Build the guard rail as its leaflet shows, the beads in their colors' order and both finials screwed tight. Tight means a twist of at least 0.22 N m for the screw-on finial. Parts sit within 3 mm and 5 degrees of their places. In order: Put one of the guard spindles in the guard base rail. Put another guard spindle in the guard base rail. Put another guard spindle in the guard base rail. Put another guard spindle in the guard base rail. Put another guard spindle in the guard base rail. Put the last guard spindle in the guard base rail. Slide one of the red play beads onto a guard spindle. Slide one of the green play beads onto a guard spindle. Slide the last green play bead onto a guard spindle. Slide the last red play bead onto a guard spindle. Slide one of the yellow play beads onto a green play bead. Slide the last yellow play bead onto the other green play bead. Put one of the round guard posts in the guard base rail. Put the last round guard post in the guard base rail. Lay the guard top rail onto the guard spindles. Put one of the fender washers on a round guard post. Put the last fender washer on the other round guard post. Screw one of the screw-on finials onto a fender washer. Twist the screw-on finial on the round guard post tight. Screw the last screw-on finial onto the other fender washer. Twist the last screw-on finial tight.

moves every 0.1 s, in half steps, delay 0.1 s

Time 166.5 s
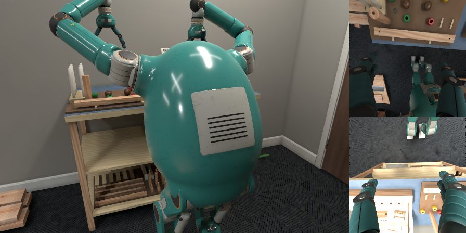C522 R527543550501600500405501468126t500425646i512574647m488574647e588519572 L418529556500600500594500533126t500575645i512426647m488426647e393505495

hold
R500494500 L500494500
R499480498e503478495 L501478498e503478495
R501462498502500501500e505460488 L501460496502500501500e506458490
R501448496e505450486 L503444495e508450492
R501442496502500499500e500448485 L501440496502500501500e512452497
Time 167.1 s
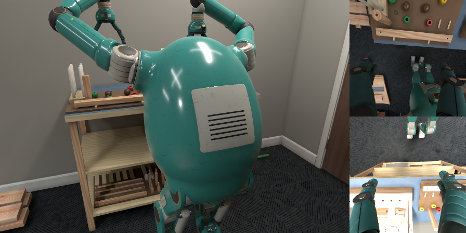C522 R527535550500600501405500468126t500425646i512574647m488574647e589512570 L418520555499600501594501533126t500575645i512426647m488426647e394497494

R499446498e504448483 L501442498e511452495
R499454498502500499500e508454482 L499454498e511454493
R501456498e509454479 L499456498e514452490
R502454499e510454475 L501454498e518452489
R500458500e511456472 L502458499e520454491
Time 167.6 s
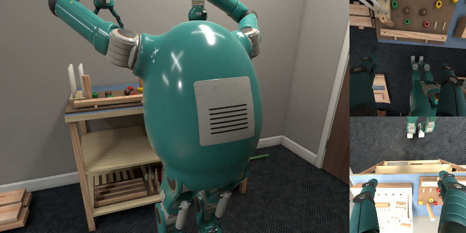C522 R527520549500600503405501468126t500425646i512574647m488574647e590498565 L418504554499600502594500533126t500575645i512426647m488426647e398484492

R499464502498500501500e511460470 L499466504e525460492
R497478505e512470468 L496484507498500499500e527468493
R498496507496500499500e509486477 L497506511496500499500e522484498
R498508507 L498514509
hold
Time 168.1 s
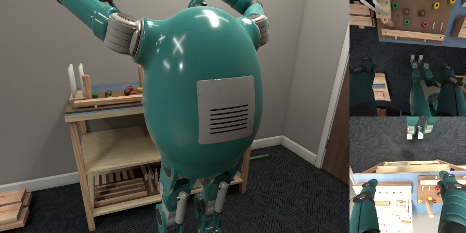C522 R527518550501600499405500468126t500425646i512574647m488574647e592492558 L418504556500600499594501533126t500575645i512426647m488426647e404477491

L498496501
L499488498502500499500
Rt500501500i500499500m500499500
R502508501498502499500t500509500i500491500m500491500
R506524507491506498500t500512500i500488500m500488500e517498494
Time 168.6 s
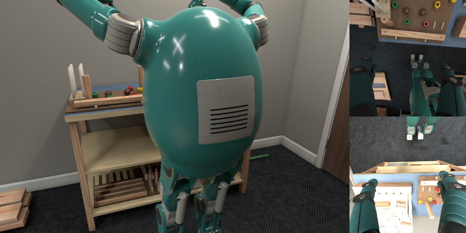C522 R527517550501600499405501468126t500427646i512571647m488571647e592493559 L418502556500600500594500533126t500575645i512426647m488426647e404477491

R513548509483510496500t500511500i500489500m500489500e533502491
R520572511474516494500t500508499i500490499m500490499e536524495
R526600514463520493500t500507500i500489500m500489500e533556502
R531616515456524491500t500506500i500489500m500489500e535572499
R536624511451528488500t500506500i500488500m500488500
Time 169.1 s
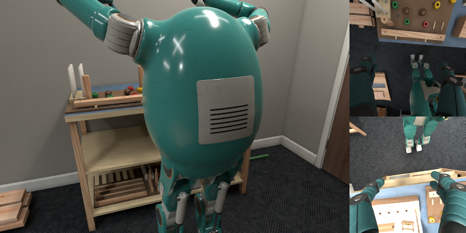C522 R533540553505595470401500484094t500442646i512553647m488553647e601503558 L418503556500600500594500533126t500575645i512426647m488426647e404477491

R540622504451530488500t500507500i500489500m500489500
R544624495451532486500t500508500i500489500m500489500
R546622486452532483500t500508500i500488500m500488500
R546620478456530482500t500508500i500488500m500488500
R548618471459526484500t500509500i500488500m500488500
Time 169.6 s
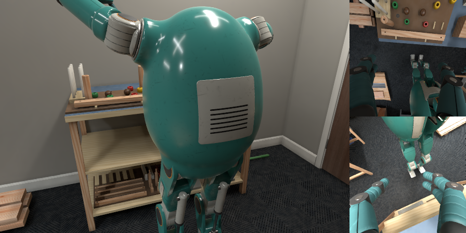C522 R546576548501569427402515513064t500454646i512535647m488535647e608524554 L418502556500600500594500533126t500575645i512426647m488426647e404477491

R546618463460532488500t500509500i500495500m500495500e528566472
R542618456457542493500t500510500i500495500m500495500e534568462
R537618451454550497500t500512500e537574453
R529618445452558500500t500503499i500496499m500496499
R520620441460562498500t500514497i500487497m500487497
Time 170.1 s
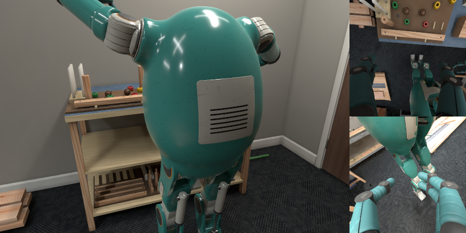C522 R555607534466533412416531544044t500467645i512528646m488528646e617545543 L418503556500600500594500533126t500575645i512426647m488426647e404477491

R510618442470566495500t500503499i500498499m500498499
R503618441474572494500t500515497i500491498m500491498
R501618442473576492500t500499501i500506501m500506501
R507618440476578488500e538574375
R515616440480574478500t500494502e536570352
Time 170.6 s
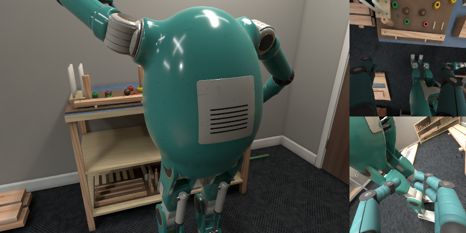C522 R555636520421520441456549575033t500474644i512525646m488525646e627565517 L418502556500600500594500533126t500575645i512426647m488426647e404477491

R524614442485568473500i500503501m500503501e527556348
R531612444488562468500e516540364
R537610443489560464500e508528370
R543608443488562462500e501518376
R547602440488566460500e493510370
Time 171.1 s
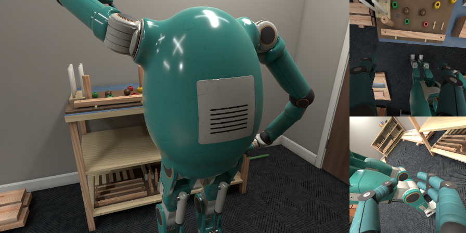C522 R564670504411545495527563573039t500471645i512528647m488528647e630576481 L418502556500600500594500533126t500575645i512426647m488426647e404477491

R552596431485570456500e485504363
R558586427484564455500e475500370
R563578424487550456500e474494399
R566574421485540456500e475494426
R570568418485532458500e474494441
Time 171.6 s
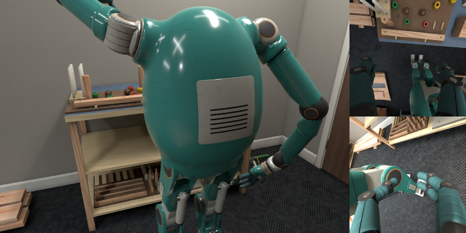C522 R580691486438575523576551541039t500471645i512528647m488528647e624576451 L418502556500600500594500533126t500575645i512426647m488426647e404477491

R569562416486530462500
R572558411486528462500
R566550421488526468500
R560540429489522472500
R544528445491516480500
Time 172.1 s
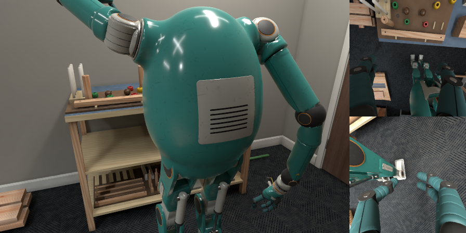C522 R600706463472593524596525513039t500471645i512528647m488528647e613578439 L418502556500600500594500533126t500575645i512426647m488426647e404477491

R526518466495510487500
R512510484498506492500
R505504497499502496500
hold
R501500502
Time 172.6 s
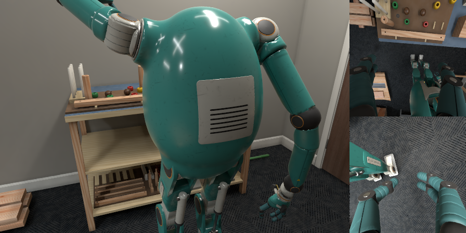C522 R603708460478595524597521509039t500471645i512528647m488528647e609579438 L418502556500600500594500533126t500575645i512426647m488426647e404477491

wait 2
L504502501501500498500
L509506502503502495500
L512510505504502491500
L517512508505502486500
L523514509504504483500
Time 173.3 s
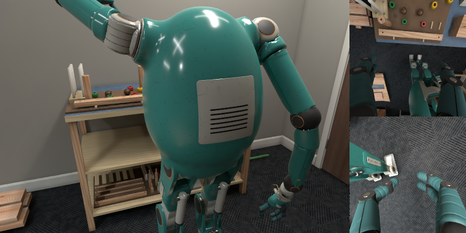C522 R603708460478595524597521509039t500471645i512528647m488528647e609579438 L420504557505600502594495532126t500575645i512426647m488426647e402479491

L529516509507506478500
L534516510508504475500
L538516511509504471500
L542512510510504466500
L546508509511502462500
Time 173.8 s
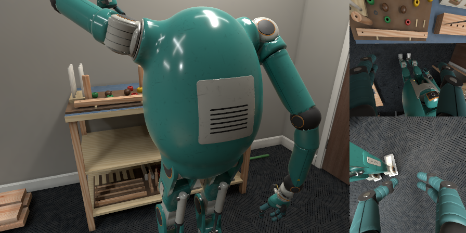C522 R603708460478595524597521509039t500471645i512528647m488528647e609579438 L429508560528596508592471527126t500575645i512426647m488426647e398486490

L547502506510500458500
L549496504511500454500
L548486502512498451500
L548476500511496448500
L540464496508494444500
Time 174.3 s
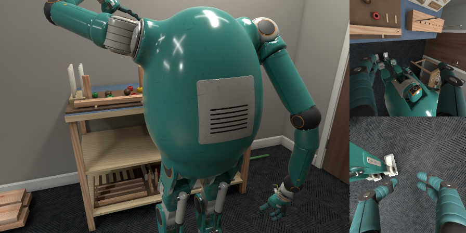C522 R603708460478595524597521509039t500471645i512528647m488528647e609579438 L443506562563576517572435522126t500575645i512426647m488426647e392496485

L533454493507490440500
L525444492507488438500
L512436489504486437500e476554465
L498428486502486435500
L483420484501484434500
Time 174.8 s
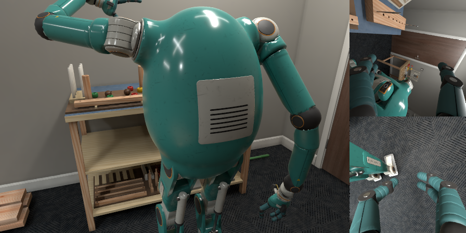C522 R603708460478595524597521509039t500471645i512528647m488528647e609579438 L451488559592524530517404523126t500575645i512426647m488426647e386509476

L468418481499482432500
L453418479495480431500
L438422477490480430500
L428428477486480431500e486534438
L418438478482480432500e489528435
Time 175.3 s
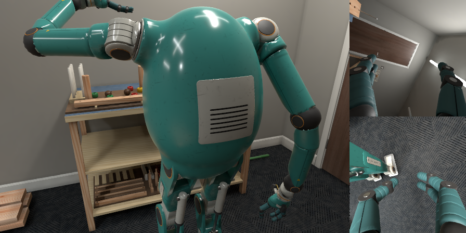C522 R603708460478595524597521509039t500471645i512528647m488528647e609579438 L437465554582470548453416527126t500575645i512426647m488426647e381520461

L412448477481480433500e491526434
L410462478477480434500e493526434
L411478482473482437500e496520435
L414490481470482440500e499512434
L423508483464484441500e501506434
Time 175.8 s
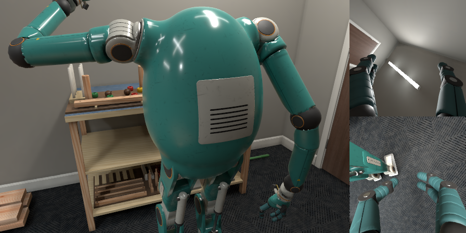C522 R603708460478595524597521509039t500471645i512528647m488528647e609579438 L412456549544445571411465529126t500575645i512426647m488426647e379524443

L432528487460484442500e503502433
L441544488457484445500e504496437
L452556490453482452500e506486443
L463572493449482462500e507478447
L477572491448484476500e507472455
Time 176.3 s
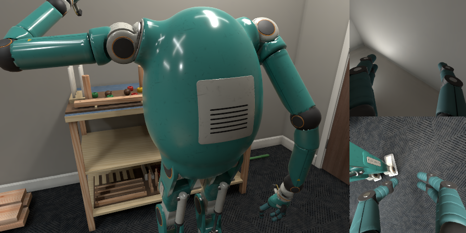C522 R603708459478595524597521509039t500471645i512528647m488528647e609579438 L398467547511465593403516518126t500575645i512426647m488426647e380522426

L486574493450488490500e505476472
L494570491451492502500e503476481
L501564489453498510500e503470487
L510554483455506516500e503466487
L514552476456514520500
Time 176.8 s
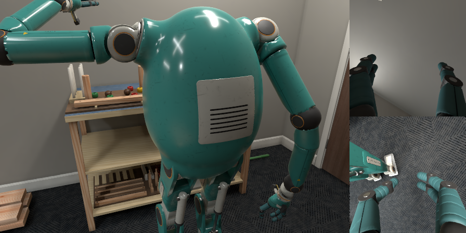C522 R603708460478595524597521509039t500471645i512528647m488528647e609579438 L395488544504513599402520501126t500575645i512426647m488426647e381515420

L520552466456520522500
L521556453454524520500e505472486
L517562438450526515500e509468479
L508562426448518507500e512470474
L495566425449504501500e510478477
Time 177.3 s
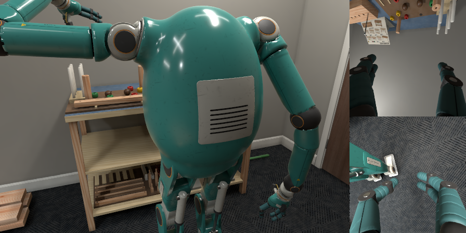C522 R603708460477595524597521509039t500471645i512528647m488528647e609579438 L400505529517555582401508515126t500575645i512426647m488426647e383508415

L483556428454494497500e509486479
L480542431460488498500e510482477
L478542431460486498500e511480479
L479536433462484497500e510480483
L481530433463484499500e509482485
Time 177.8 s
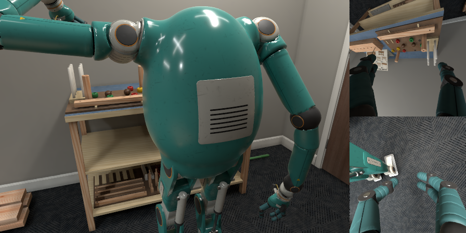C522 R603708459478595523597521509039t500471645i512528647m488528647e609579438 L395517511512579559401513503126t500575645i512426647m488426647e386505409

L483522434465484501500e509482485
L484520438467484500500e507484488
L486518439469486500500e508484490
L489510443471486501500e508482490
L490510447471488501500e506484492
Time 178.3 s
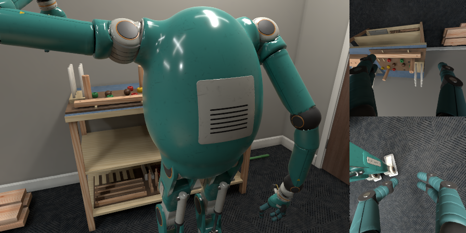C522 R603708460478595524597521509039t500471645i512528647m488528647e609579438 L391523493506594534402511486126t500575645i512426647m488426647e388500405

L491504451475488500500e506484492
L494504452475490500500e505488495
L495500458480490501500e505488495
L495500464482492503500e505486497
L495498466482492503500e505488495
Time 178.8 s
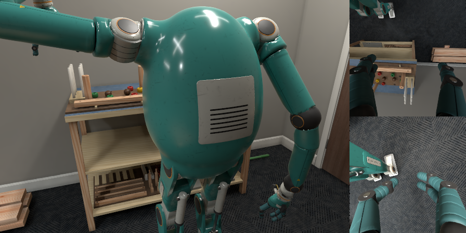C522 R603708460478595524597521509039t500471645i512528647m488528647e609579438 L389524480502599514404506474126t500575645i512426647m488426647e390497403

L497500472484494502500e502492499
L498496476488494501500e502494499
L499496480490496501500e503492497
L500498484492498500500
L499498490494498502500
